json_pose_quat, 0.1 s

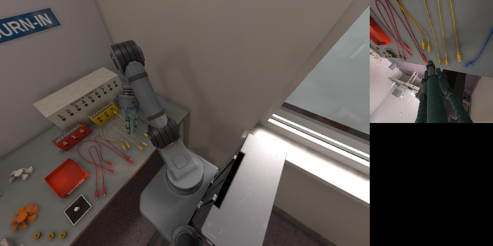R 450 -27 104, -31 56 -77, 38 -67 -64, 24. Base. Camera -19 110 723, 33 -47 -82, -82 -58 0
{"arm": {"position": [0.450, -0.027, 0.104], "rotation": [0.329, -0.910, -0.238, 0.086], "gripper": 0.024}, "base": [0.000, 0.000, 0.000]}

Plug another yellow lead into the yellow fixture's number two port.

{"arm": {"position": [0.441, -0.023, 0.097], "rotation": [0.328, -0.852, -0.380, 0.148], "gripper": 0.025}}
